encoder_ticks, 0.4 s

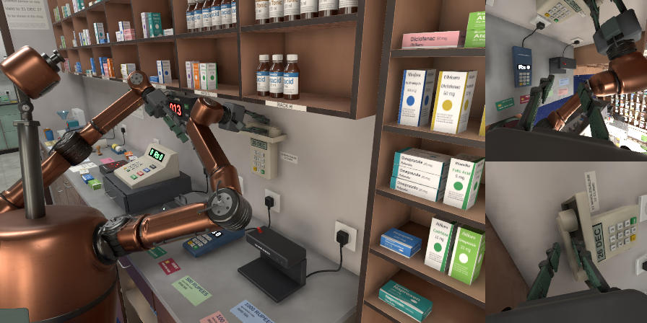R joints 106 121 -54 119 61 -90 -30, 505 -660 458, 66 -67 -34, -24 24 -94, 30. L joints 141 3 -49 22 -47 91 16, 412 -375 454, -34 -68 -65, -67 -31 67, 58. Torso joints 215. Camera -712 -743 737, 94 13 -33, 12 -99 -4
3258,3420,1439,3397,2744,1019,1712,30,3650,2086,1487,2299,1514,3079,2227,58,215

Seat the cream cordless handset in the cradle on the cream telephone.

3263,3426,1449,3416,2754,1002,1718,30,3649,2087,1487,2301,1513,3078,2228,58,215
